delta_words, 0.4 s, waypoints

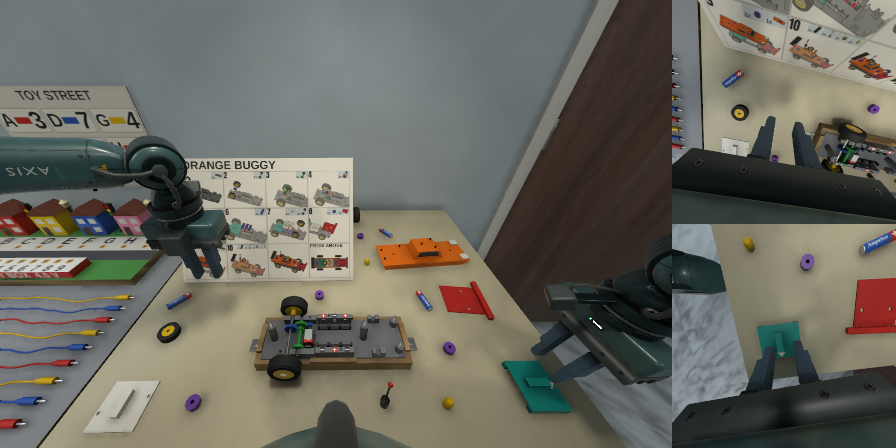R 332 370 161, -15 99 1, -10 -2 100, 27. L -242 314 296, 0 100 0, 100 0 3, 25. Base. Head 0 35. Camera 442, 0 57 82, 100 0 0

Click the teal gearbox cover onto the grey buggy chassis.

R right 8 down 6 near 7 tipnear 1 cw 6 tipleft 1 L left 18 up 3 away 8 tipaway 0 B500500500 E501500
